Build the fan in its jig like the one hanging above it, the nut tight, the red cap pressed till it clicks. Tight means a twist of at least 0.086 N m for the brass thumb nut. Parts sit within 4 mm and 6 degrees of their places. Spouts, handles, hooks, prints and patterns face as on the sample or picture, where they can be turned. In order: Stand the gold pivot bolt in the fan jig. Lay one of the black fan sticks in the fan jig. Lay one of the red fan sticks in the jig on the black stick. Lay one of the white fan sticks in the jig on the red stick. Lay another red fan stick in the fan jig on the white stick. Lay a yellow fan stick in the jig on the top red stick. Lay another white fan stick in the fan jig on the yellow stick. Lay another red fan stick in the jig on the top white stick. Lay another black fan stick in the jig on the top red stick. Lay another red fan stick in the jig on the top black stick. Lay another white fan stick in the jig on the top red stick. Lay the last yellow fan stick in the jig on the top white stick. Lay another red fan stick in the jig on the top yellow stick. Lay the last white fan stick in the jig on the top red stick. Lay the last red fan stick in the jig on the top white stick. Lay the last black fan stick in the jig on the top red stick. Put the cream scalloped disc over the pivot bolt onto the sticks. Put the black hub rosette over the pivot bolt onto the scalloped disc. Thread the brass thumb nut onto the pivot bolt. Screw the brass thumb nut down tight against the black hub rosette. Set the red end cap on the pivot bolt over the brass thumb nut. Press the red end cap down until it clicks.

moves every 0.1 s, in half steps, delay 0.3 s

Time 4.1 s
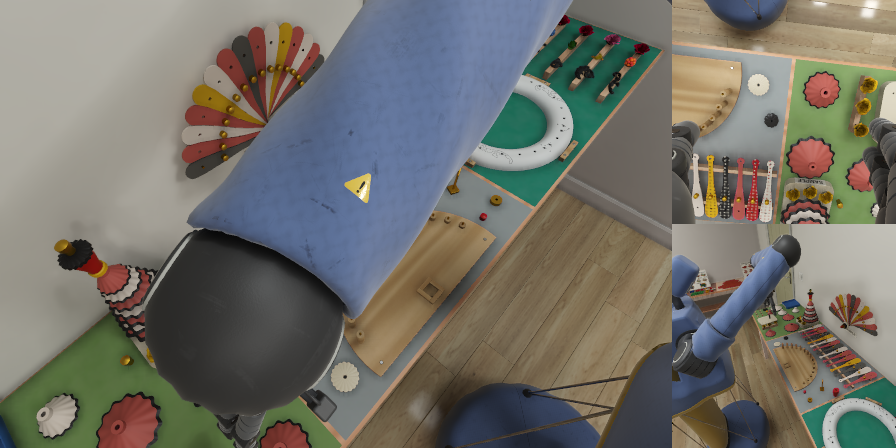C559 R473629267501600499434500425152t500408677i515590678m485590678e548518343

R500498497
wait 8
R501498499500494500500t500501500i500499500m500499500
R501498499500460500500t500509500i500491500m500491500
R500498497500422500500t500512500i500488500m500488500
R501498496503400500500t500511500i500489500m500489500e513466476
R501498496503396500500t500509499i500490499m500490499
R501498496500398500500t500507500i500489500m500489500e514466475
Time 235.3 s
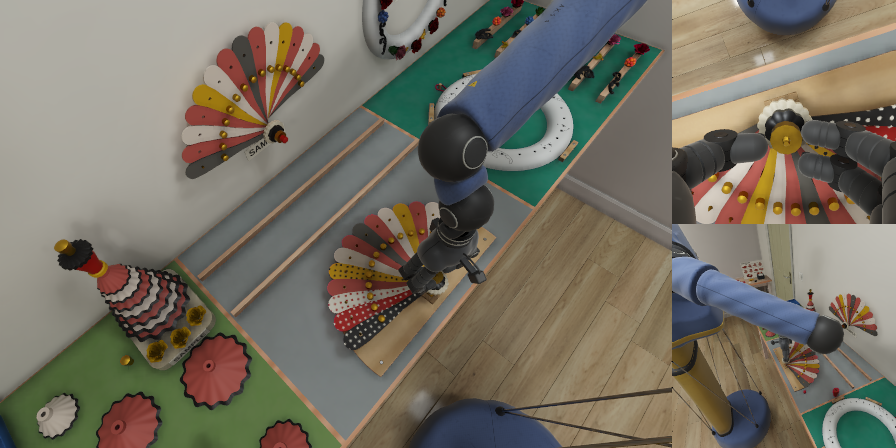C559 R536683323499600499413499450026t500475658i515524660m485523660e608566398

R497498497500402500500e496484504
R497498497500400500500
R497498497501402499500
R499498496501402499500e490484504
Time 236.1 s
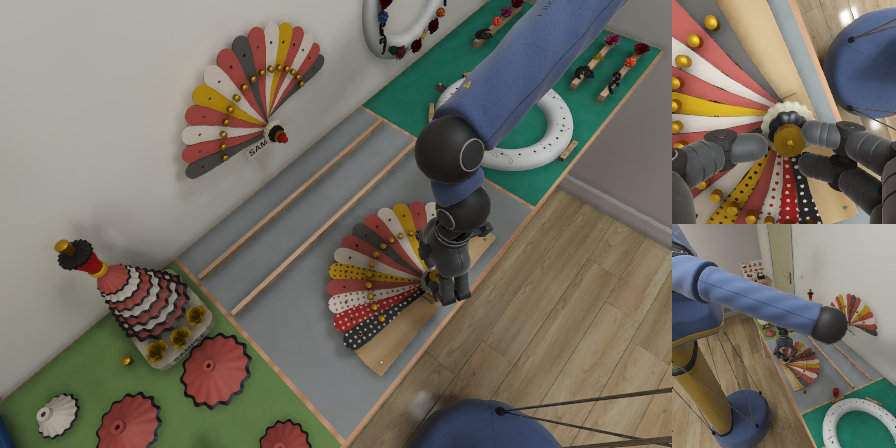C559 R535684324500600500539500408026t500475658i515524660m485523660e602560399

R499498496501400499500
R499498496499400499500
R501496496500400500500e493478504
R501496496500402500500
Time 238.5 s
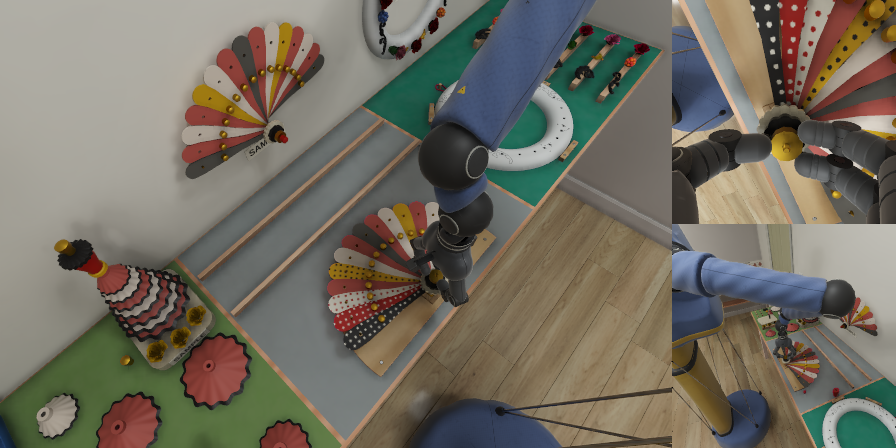C559 R536685322500600500464500593019t500479658i515520660m485520660e589545400

R500500497500594500500t500505498i500498498m500498498
R499498499500604500500e524518502
R500498497500604500500t500505498i500496499m500496499
R497498497501602501500
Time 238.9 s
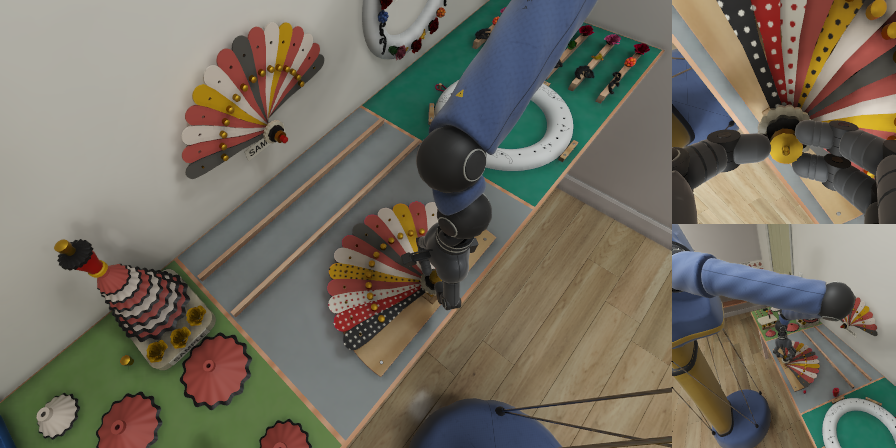C559 R536686322501600500492500600018t500478658i515518660m485518660e589547400

R499498499501604501500e525522500
R499498499500604503500m500496499
R499500499500604500500e524518502
R499500499500602500500
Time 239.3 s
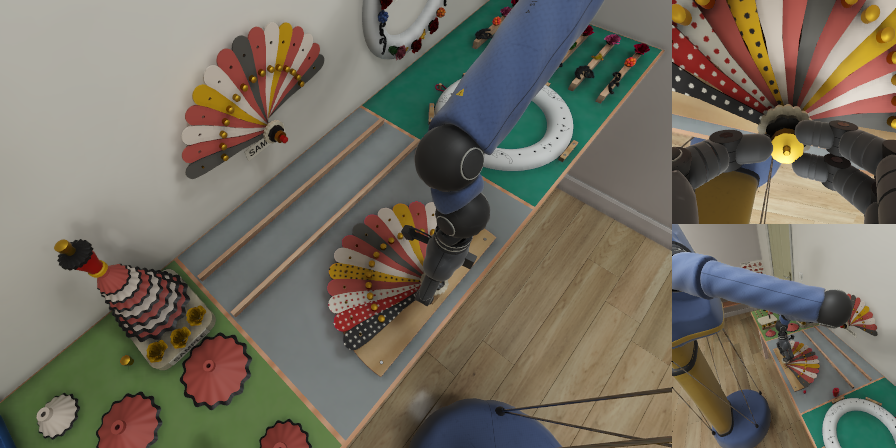C559 R536686322501600500562500578016t500479658i515518660m485518660e593551400

R499498499500604500500
R500498500501602501500e524518499
R500500500501602501500
R501500499501604501500e521516499
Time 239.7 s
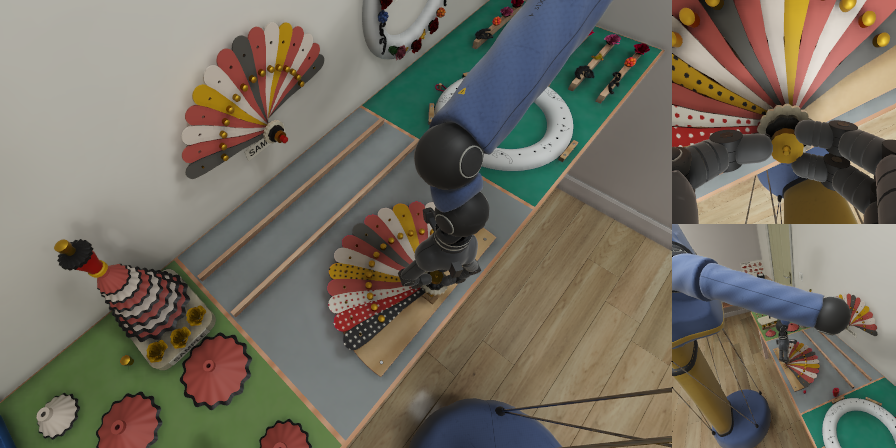C559 R535686322500600499599500515016t500479658i515518660m485518660e597555400

R501498499500604500500
R501498499500602500500
R501500499500602500500e521516499
R501498499501600501500
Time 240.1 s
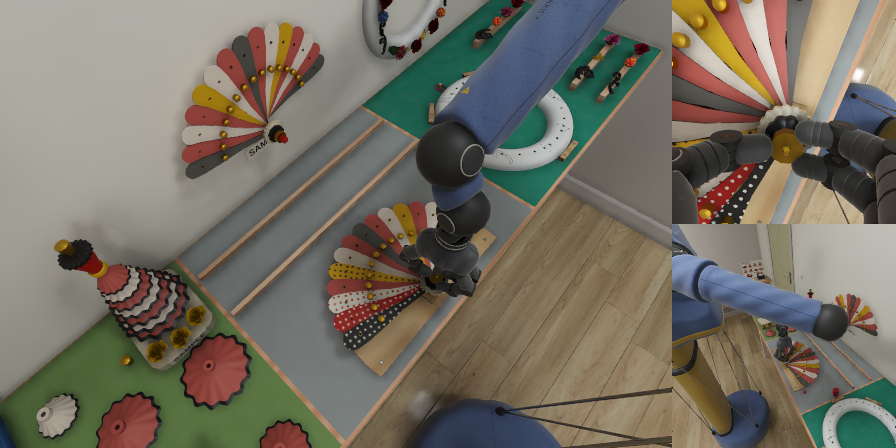C559 R536686323500600500583500444016t500479658i515518660m485518660e600559399

R501498499501598501500
R503500497501598501500e520516497
R503500497500600500500
R501498496500598500500
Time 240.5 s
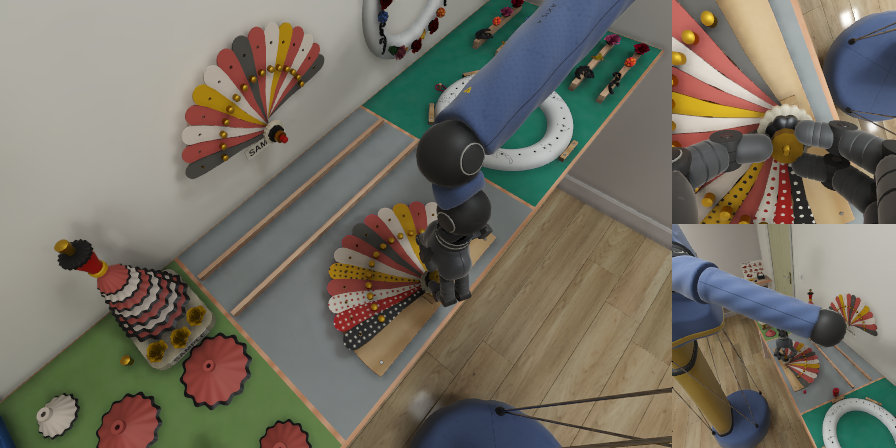C559 R536686323500600500524500403016t500479658i515518660m485518660e603563398

R501500496500598500500e517516497
R501500496501598501500
R501498496501598501500e513510499
R501498496500598500500
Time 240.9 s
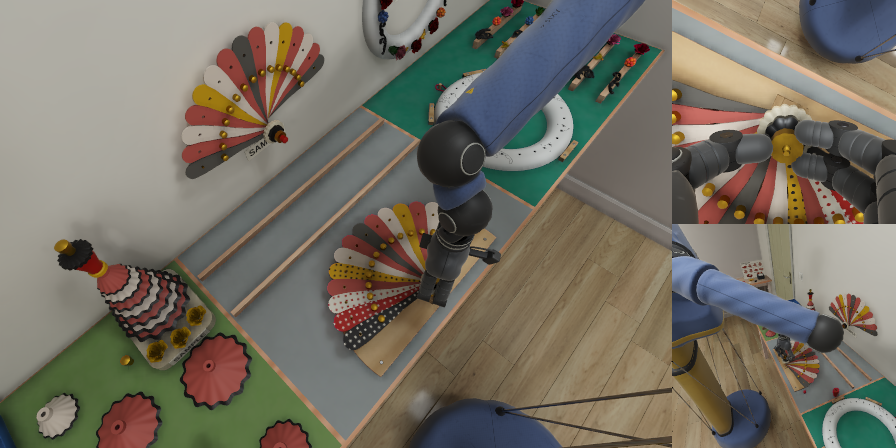C559 R536686323500600500455500411016t500479658i515518660m485518660e606566397

R501500496500598500500
R501500496500598500500
R501500496501598501500e513512496
R500498494501600501500
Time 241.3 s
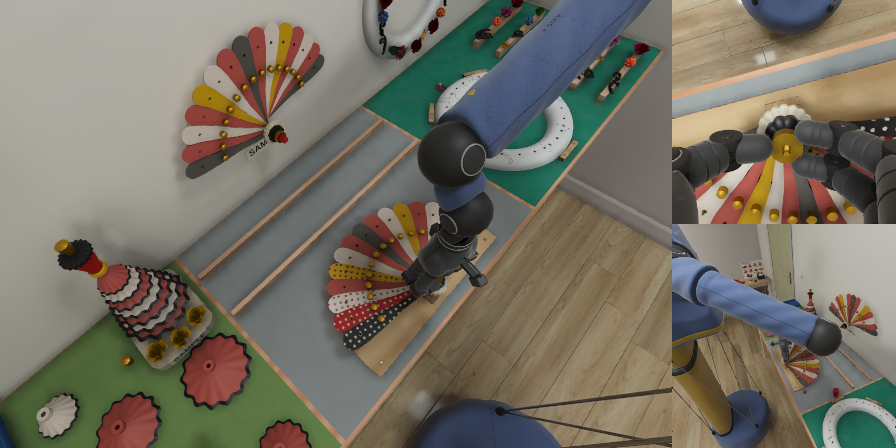C559 R537686323500600500407500462016t500479658i515518660m485518660e608569397

R500498494500600500500
R500500494500588500500e511512497
R501500496500554500500
R500498497500520500500
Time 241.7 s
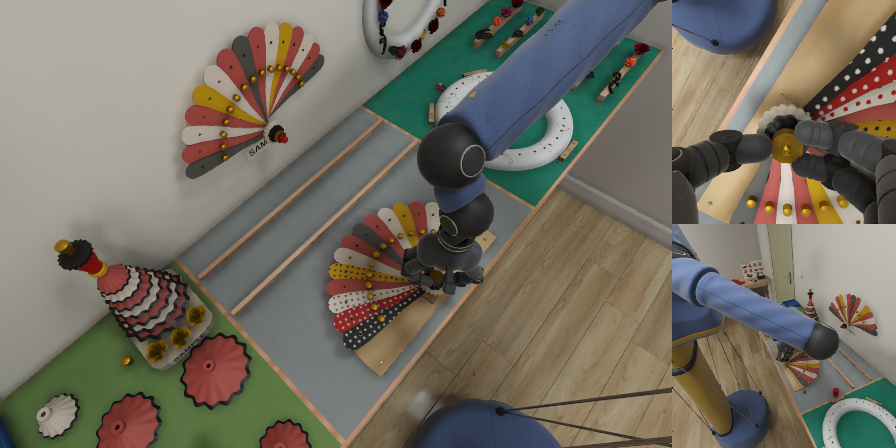C559 R536686322500600501405500532016t500479658i515518660m485518660e609572395

hold
hold
Rt500503499i500497499m500497499
Rt500501500i500499500m500499500
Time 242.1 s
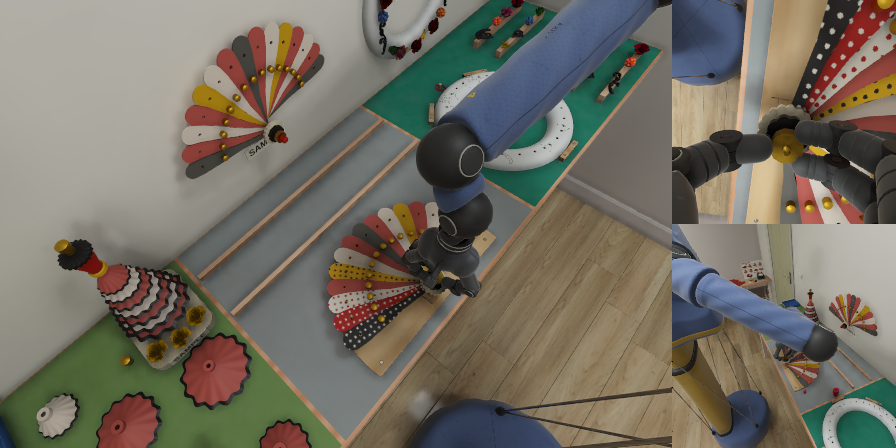C559 R536686322500600500421500562016t500479658i515518660m485518660e610574395

Rt500499500i500501500m500501500
Rt500498500i500502500m500502500
Rt500496500i500504500m500504500
hold
Rt500498500i500503500m500503500
hold
R500498497500492500500i500501500
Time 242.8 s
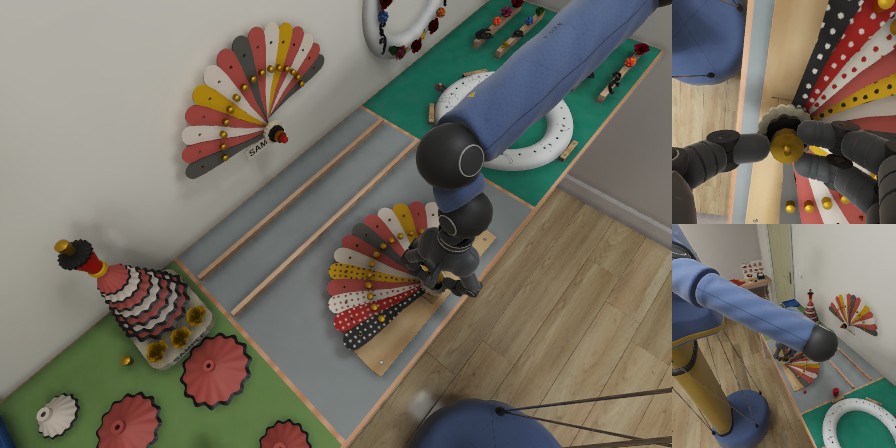C559 R537686322500600500421500561022t500476658i515521660m485521660e610574395

R500498497500456500500i500501500m500501500
R501498499500422500500e501484507
R500498500500404500500
R500496500500402500500
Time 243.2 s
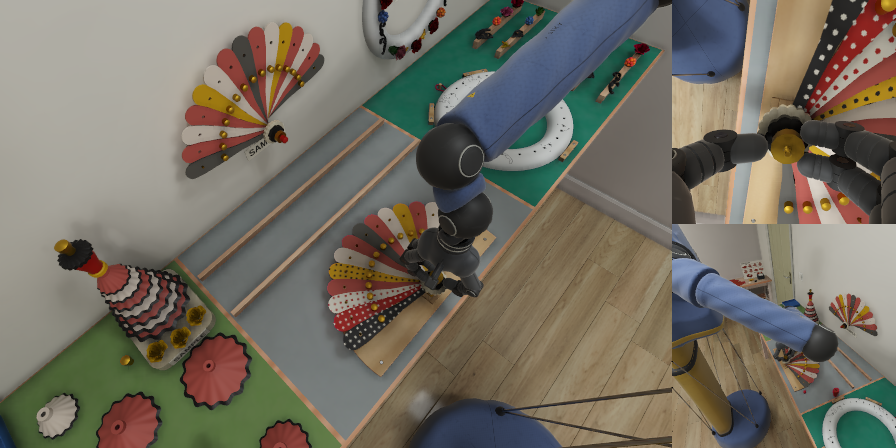C559 R537686322500600500418500557025t500475658i515523660m485523660e610574395

R500496500500402500500
R500496500501402499500e497486506
R499498499501402499500
R499498499500402500500e497482506
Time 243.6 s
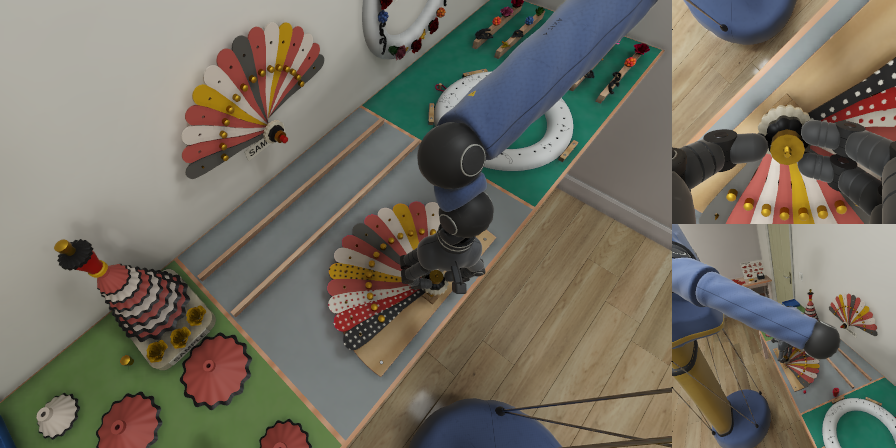C559 R537686322500600500400500492026t500475658i515524660m485523660e609571396

R499498499500402500500
R499498499500402500500
R497498497500402500500e494482506
R497496497500402500500
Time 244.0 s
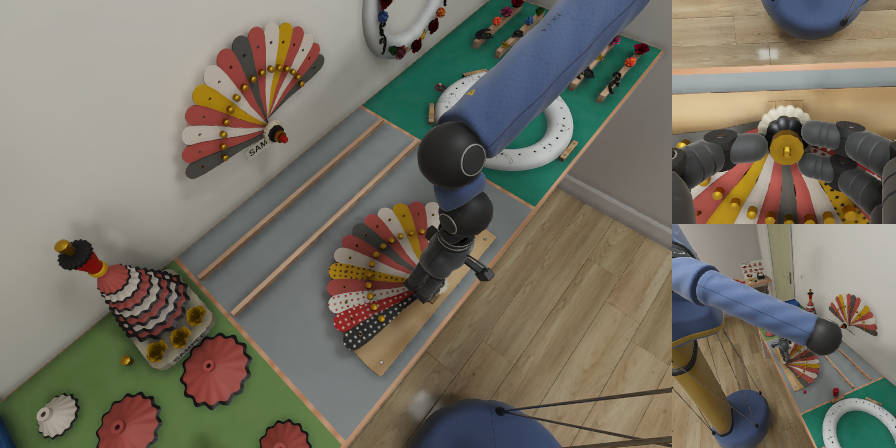C559 R536686323500600500429500429026t500475658i515524660m485523660e608568397

R497496497501400499500
R499498496501402499500
R497498497500402500500e494482506
R499498499500402500500
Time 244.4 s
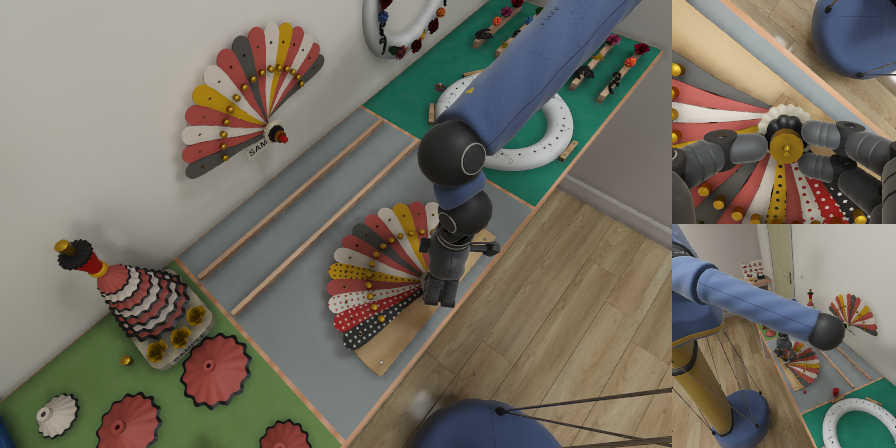C559 R536686323500600500493500400026t500475658i515524660m485523660e605565398

R499496499500400500500
R499498496501400499500e490484504
R499498496500398500500
R499498496500398500500e487476504
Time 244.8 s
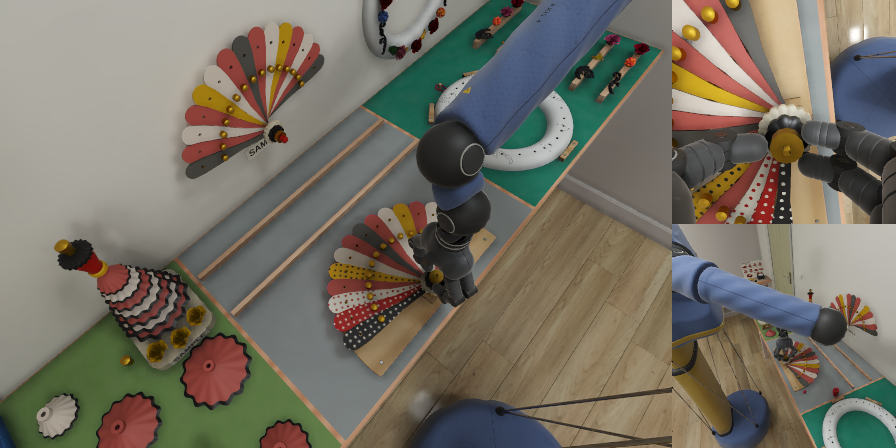C559 R536686323500600500560500420026t500475658i515524660m485523660e603562399

R501498496501398499500
R500496494501398499500
R500498494500396500500
R501498496500396500500e491480503
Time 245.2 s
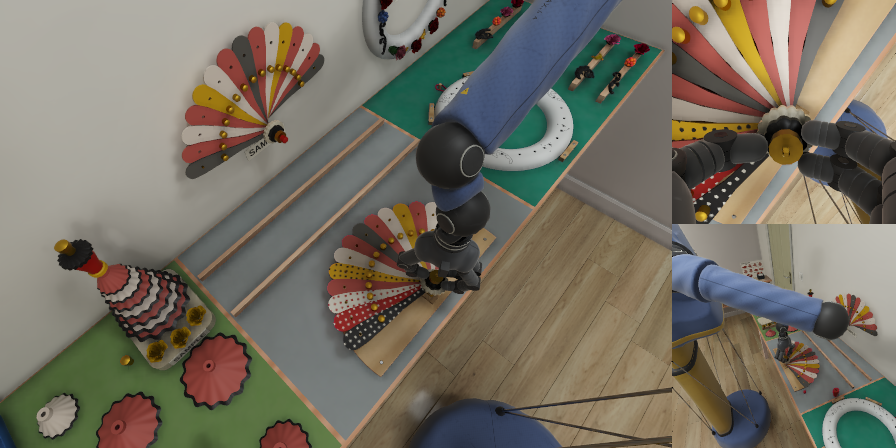C559 R535686323500600499598500481026t500475658i515524660m485523660e600558399

R501496496500398500500
R501496496501398499500
R501498496501398499500
R500498497500396500500e487478501
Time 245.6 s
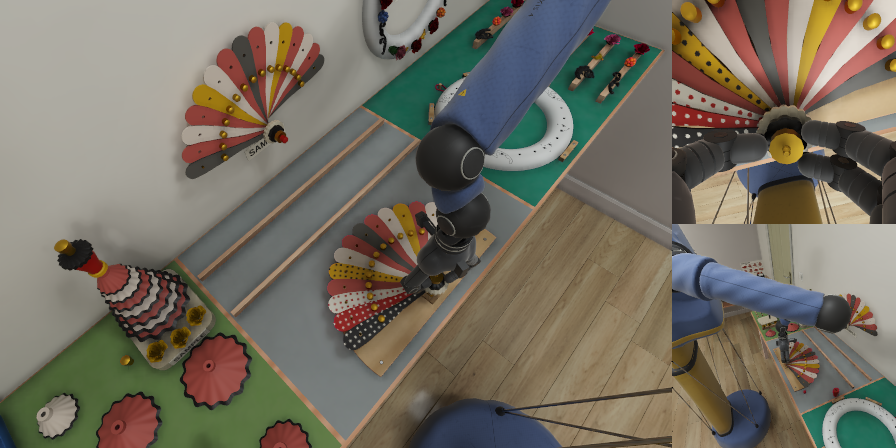C559 R535686322500600500585500553026t500475658i515524660m485523660e596554400

R501498496499396499500
R503496497501402499500
R500496497500436500500
R501498496500474500500
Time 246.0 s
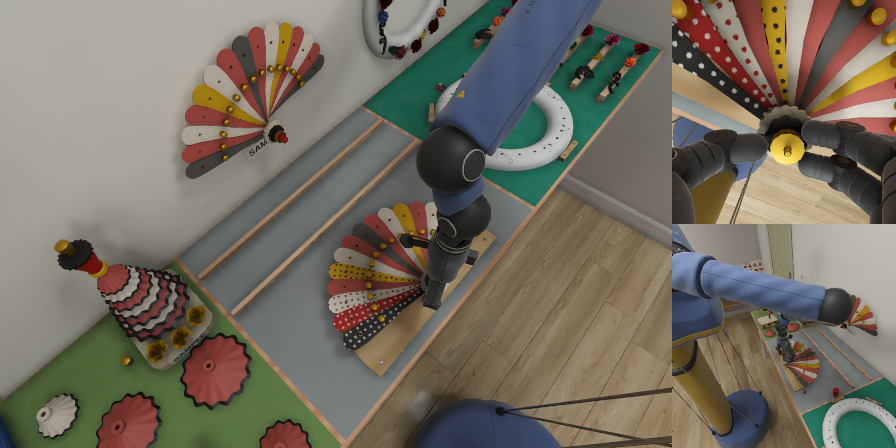C559 R536686322500600500526500597026t500475658i515524660m485523660e592550400

hold
hold
R500498500500500500500t500504501i500496500m500497500
Rt500505501i500495500m500495500
